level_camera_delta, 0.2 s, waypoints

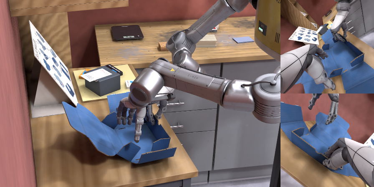R 42 861 1391, -10 99 -4, -92 -11 -38, 0, tips 17 43 134, 27 56 135, 6 56 134, -11 55 131. L -30 782 1210, -9 99 -5, 36 -1 -93, 94, tips 10 4 134, 24 -105 136, 7 -108 136, -12 -107 132. Base. Camera 911, 0 47 88, 100 1 0

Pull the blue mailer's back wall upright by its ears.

R499508500500500499500t504535482i494481491m500493496r500496498 L499503500500500500495t501497500i501502500m500504499r501504500 B500500500
